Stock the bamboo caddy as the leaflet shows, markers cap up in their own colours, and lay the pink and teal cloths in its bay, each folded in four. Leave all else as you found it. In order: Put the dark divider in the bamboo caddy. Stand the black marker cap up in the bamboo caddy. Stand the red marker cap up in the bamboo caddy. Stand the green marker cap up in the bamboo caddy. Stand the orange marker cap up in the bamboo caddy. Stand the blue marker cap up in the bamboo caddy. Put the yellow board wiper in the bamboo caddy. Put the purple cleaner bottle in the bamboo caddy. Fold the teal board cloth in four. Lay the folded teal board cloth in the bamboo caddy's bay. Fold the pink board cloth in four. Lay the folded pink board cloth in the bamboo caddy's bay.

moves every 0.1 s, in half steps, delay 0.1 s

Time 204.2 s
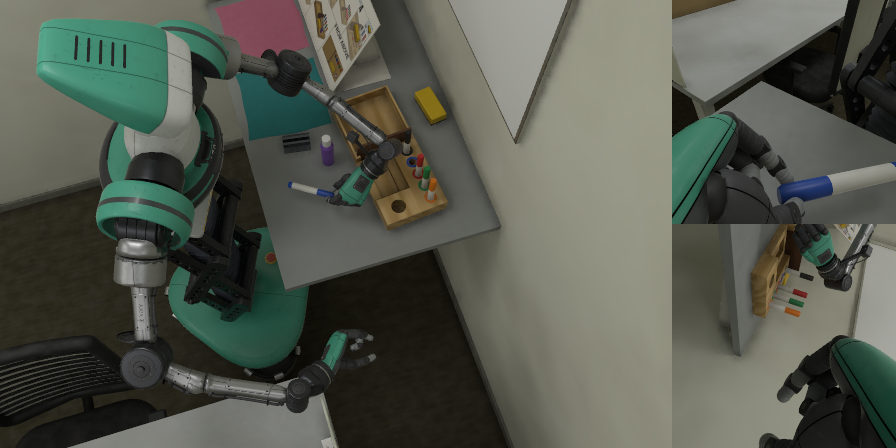C566 R501896350590541512488498599017t515524624i515569626m506544574r490540566l479539559e382861335 L480919462446582518536504593004t516466623i516440624m507455563r491459557l479462554e454867525

L573414530472516461500
L573414532470516460500e512460536
L573414532470516460500e513460530
L575416532470516460500e509462527
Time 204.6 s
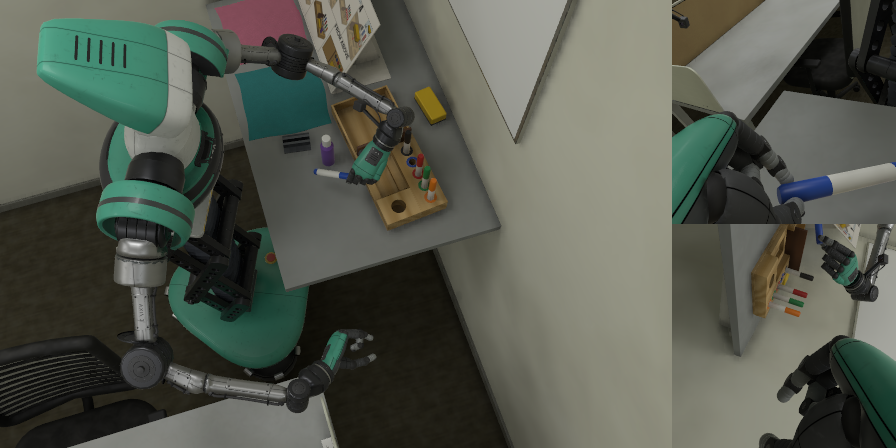C566 R501896350590541512488498599017t515524624i515569626m506544574r490540566l479539559e382861335 L495903467471596505547510588004t516466623i516440624m507455563r491459557l479462554e457860532

L573420532470516458500
L571432534470516458500
L568444538468516458500
L564468541469516456500
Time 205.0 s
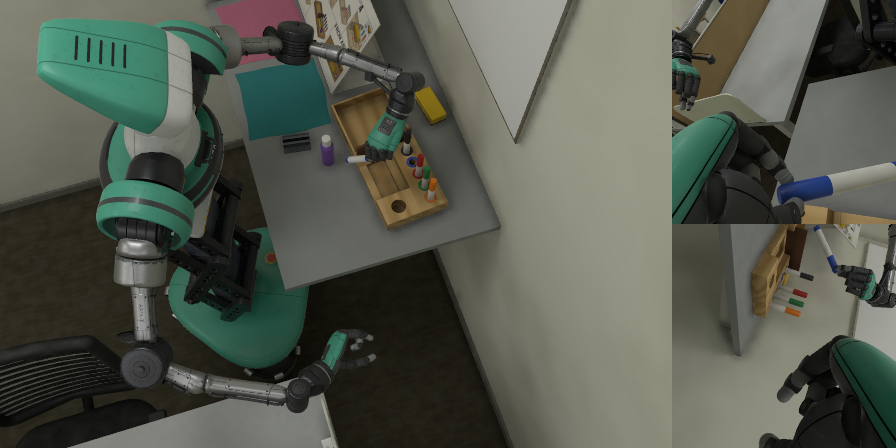C566 R501896350590541512488498599017t515524624i515569626m506544574r490540566l479539559e382861335 L511887473499599486560512579004t516466623i516440624m507455563r491459557l479462554e458853537

L559490547469516454500
L553510550467518454500
L551520552467518454500
L545530549470516458500
